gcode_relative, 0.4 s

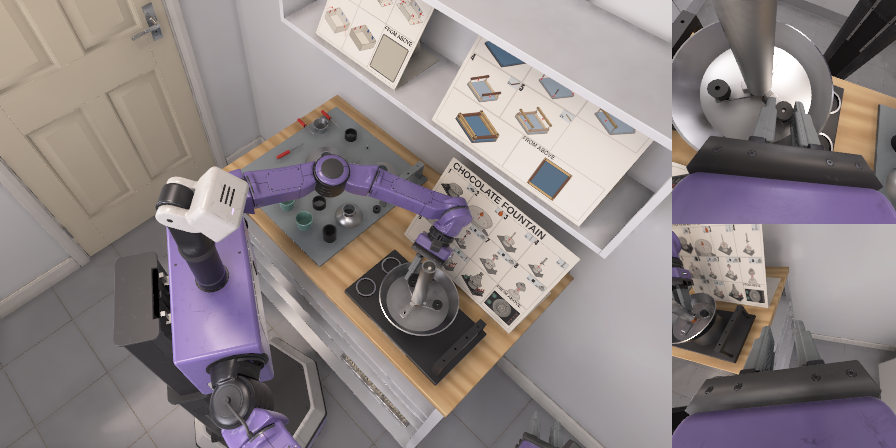R 659 -404 256, 55 64 -53, 76 -65 0, 31. L 537 31 116, -56 -45 -70, -62 78 0, 24. Base. Camera 199 -490 1325, 12 52 -85, 98 -22 0

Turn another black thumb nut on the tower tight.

T2 G91 G1 X-0.4 Y-0.4 Z0.7 A0.1 B0.2 C0.1 S39.1
